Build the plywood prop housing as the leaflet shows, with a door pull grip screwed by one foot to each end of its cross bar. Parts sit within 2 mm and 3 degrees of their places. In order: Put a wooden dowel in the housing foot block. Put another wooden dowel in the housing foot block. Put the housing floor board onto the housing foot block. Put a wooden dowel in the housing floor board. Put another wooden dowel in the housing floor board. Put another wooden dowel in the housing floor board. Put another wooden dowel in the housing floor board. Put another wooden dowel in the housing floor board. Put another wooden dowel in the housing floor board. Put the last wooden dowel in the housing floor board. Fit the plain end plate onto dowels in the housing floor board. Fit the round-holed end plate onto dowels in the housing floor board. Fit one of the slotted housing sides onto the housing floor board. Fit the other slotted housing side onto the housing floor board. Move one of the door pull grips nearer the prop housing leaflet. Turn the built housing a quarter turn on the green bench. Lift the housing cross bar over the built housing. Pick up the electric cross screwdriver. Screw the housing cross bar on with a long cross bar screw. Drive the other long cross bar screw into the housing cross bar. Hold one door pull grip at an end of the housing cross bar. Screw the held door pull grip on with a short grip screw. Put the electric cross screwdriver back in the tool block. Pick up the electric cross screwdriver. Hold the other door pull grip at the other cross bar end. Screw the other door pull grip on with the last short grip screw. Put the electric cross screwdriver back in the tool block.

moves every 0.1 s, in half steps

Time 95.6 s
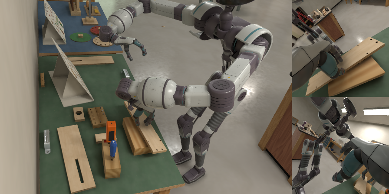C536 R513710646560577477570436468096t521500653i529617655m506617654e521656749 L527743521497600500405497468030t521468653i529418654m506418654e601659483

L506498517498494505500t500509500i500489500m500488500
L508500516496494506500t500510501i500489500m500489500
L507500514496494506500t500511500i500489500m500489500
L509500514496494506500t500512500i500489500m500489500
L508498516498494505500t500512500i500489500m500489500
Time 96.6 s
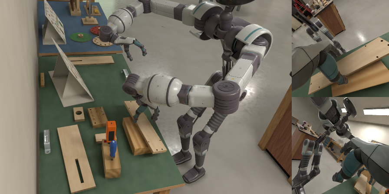C536 R513710646560577477570436468096t521500653i529617655m506617654e521656749 L529743527489599495409488461093t521499653i530385655m505385655e605659480

hold
hold
L502502499
L502514499e502500499
L502526499499500503500e500506500
L500528500e499510503
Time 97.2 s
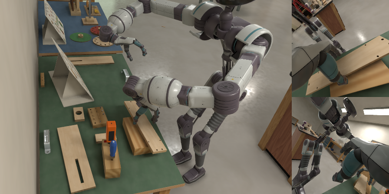C536 R513710646560577477570436468096t521500653i529617655m506617654e521656749 L530747527489599495409487461096t521500653i530384655m505384655e605659480

L500524500e499510503
L500514500
L503510501
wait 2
Lt500498500i500501500m500502500
Lt500495500i500504500m500505500
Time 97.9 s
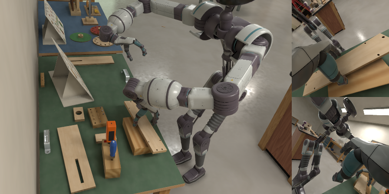C536 R513710646560577477570436468096t521500653i529617655m506617654e521656749 L530749527488599495409487461095t521500653i530384655m505384655e605661480

hold
Lt500495500i500505500m500505500
Lt500495500i500505500m500505500
Lt500495500m500505500
Lt500495500i500505500m500505500
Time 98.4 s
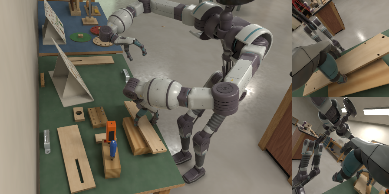C536 R513710646560577477570436468096t521500653i529617655m506617654e521656749 L530749527488599495409487461081t521493653i529391655m506392655e605661480

Lt500501500i500505500m500505500
Li500505500m500505500
Lt500499500i501500500m501500500
Lt501490500i500503500m500502500
Lt501481500i500508500m500503500
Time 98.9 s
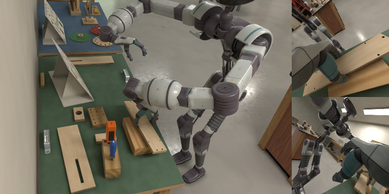C536 R513710646560577477570436468096t521500653i529617655m506617654e521656749 L530749527488599495409487461077t521492653i530395655m506394655e605661480

Lt501476499i500513499m500507499
L500502500
Lt501478498i500515499m500509499
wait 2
L500492500
L497484499
L492482497503502496500
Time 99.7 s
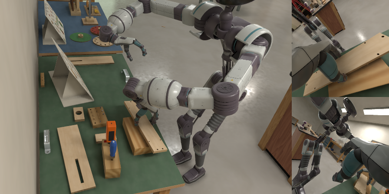C536 R513710646560577477570436468096t521500653i529617655m506617654e521656749 L529748527488599495409487461074t522490653i530395655m506395655e605661480

L487488495503506492500
L484492494505508491500
L482494495503508492500
L481496493503508492500
L484498494503508492500
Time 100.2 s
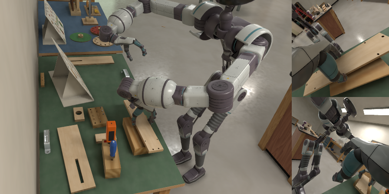C536 R513710646560577477570436468096t521500653i529617655m506617654e521656749 L526746526495600499406495467074t522490653i530395655m506395655e600661484

L487498495503506492500
L491498495502504495500
L493498499
L497498499499502498500
hold
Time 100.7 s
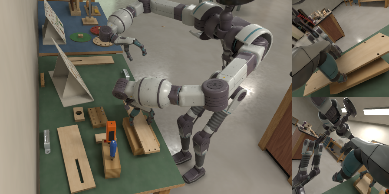C536 R513710646560577477570436468096t521500653i529617655m506617654e521656749 L524747525500600501405500470074t522490653i530395655m506395655e596662487

hold
hold
L499502498
L501506497501502502500
L501508497e497500499
L500508500e496498502
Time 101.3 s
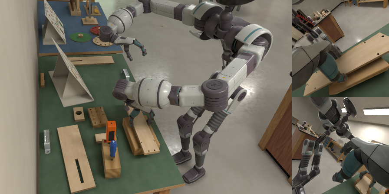C536 R513710646560577477570436468096t521500653i529617655m506617654e521656749 L524748525500600501404500471074t522490653i530395655m506395655e596662487

L500506500
L501506502
L502508499
L500508500
R500500500 L500512500
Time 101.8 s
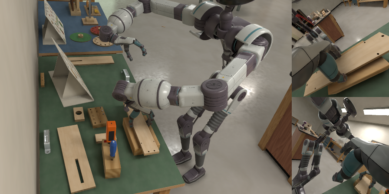C536 R513710646560577477570436468096t521500653i529617655m506617654e521656749 L524749525500600501404500471074t521490653i530396654m506395655e595663487

L500514500
hold
L502510499500500500500
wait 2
L500502500
L500498500t500483499i500510500m500505499
L500498500t500494500i500503500m500502500
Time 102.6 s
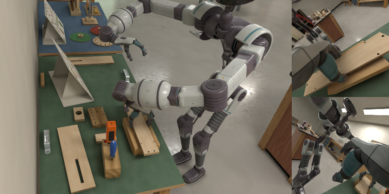C536 R513710646560577477570436468096t521500653i529617655m506617654e521656749 L524750525500600501404500471074t521491653i530396654m506395655e595663488

Lt500501500i500499500m500499500
hold
L500498500t500501500m500499500
Li500499500m500499500
Lt500502500i500497500m500497500
Lt500506500i500492500m500494500
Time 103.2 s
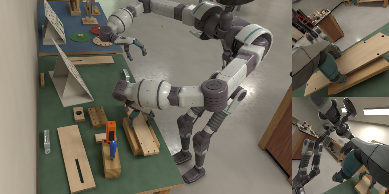C536 R513710646560577477570436468096t521500653i529617655m506617654e521656749 L524749525500600501404500471081t521494653i530392654m505392655e595663487

Li500494500
Lt500502500
L500496500
L501480497500498500500
L501466493500494500500
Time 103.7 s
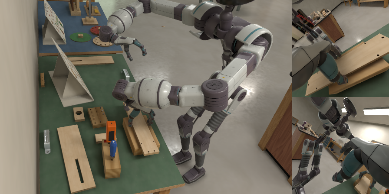C536 R513710646560577477570436468096t521500653i529617655m506617654e521656749 L524747525500600501405500470089t521497653i530387655m505388655e596662487

L499472485500486500500i500501500e510482489
L499490476500480500500
L500502471500476500500
L500502471500476500500
L500500471500476500500
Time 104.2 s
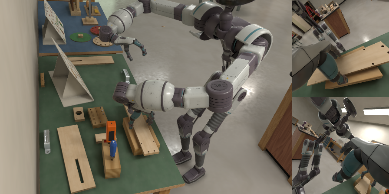C536 R513710646560577477570436468096t521500653i529617655m506617654e521656749 L523745518500600500412500453088t521497653i530388654m505388655e599661484

L500500471500476500500
L500500471500476500500
L500502471500476500500
L500502471500476500500e517498490
L500500471500476500500e517496490
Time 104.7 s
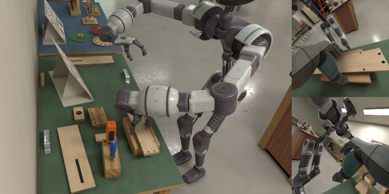C536 R513710646560577477570436468096t521500653i529617655m506617654e521656749 L523745512500600500423500436088t521497653i530388654m505388655e604662481

L498500472501476502500e519498489
L500502471501474502500
L500500471500474500500
L500500471500476500500
L500502473500478500500
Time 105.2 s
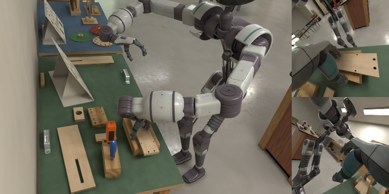C536 R513710646560577477570436468096t521500653i529617655m506617654e521656749 L523745504500600500441500419088t521497653i530388654m505388655e609662479

L500508478500482500500
L500514487500488500500
L501522497
L500526500
L498536501e495510504
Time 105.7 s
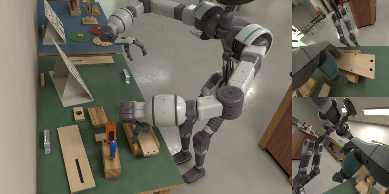C536 R513710646560577477570436468096t521500653i529617655m506617654e521656749 L523747501500600501447502415088t521497653i530389654m506388654e610665478

L497542499i500499500e495510504
L499546498
L500546500
L500544500
Li499498501m500498502
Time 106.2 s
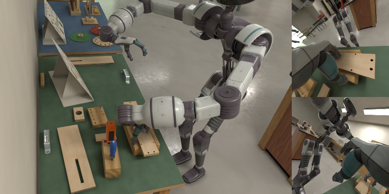C536 R514710646560577477570436468096t521500653i529617655m506617654e521656749 L523748501503600505447506416087t521497653i530389654m506389653e608666480

hold
L500538500m499498503
L501520502m499497503
L501498502
L500468500i499497500e523468482
